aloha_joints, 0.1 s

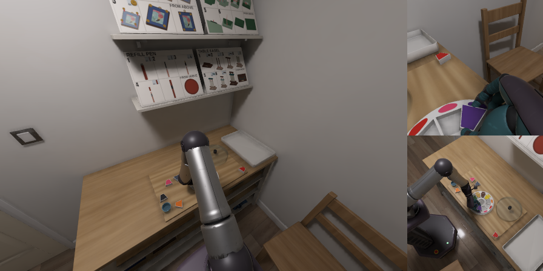R joints 11 60 6 100 103 -62 35, 486 -235 48, 41 -54 -73, -80 -61 0, 21, tips 16 21 124, 15 69 125, 6 45 63, -10 42 56, -22 42 51. Torso joints 730. Base. Camera 18 108 831, 69 -41 -59, -51 -86 0
[0.199, 1.054, 0.111, 1.739, 1.801, -1.088, 0.607, 0.22, 0.016, 0.021, 0.124, 0.015, 0.069, 0.125, 0.006, 0.045, 0.063, -0.010, 0.042, 0.056, -0.022, 0.042, 0.051, 0.730, 0.000, 0.000, 0.000]

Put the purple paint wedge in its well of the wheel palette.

[0.198, 1.063, 0.109, 1.736, 1.797, -1.084, 0.613, 0.06, 0.016, 0.037, 0.120, 0.017, 0.052, 0.121, 0.006, 0.045, 0.063, -0.010, 0.043, 0.056, -0.021, 0.042, 0.051, 0.730, 0.000, 0.000, 0.000]
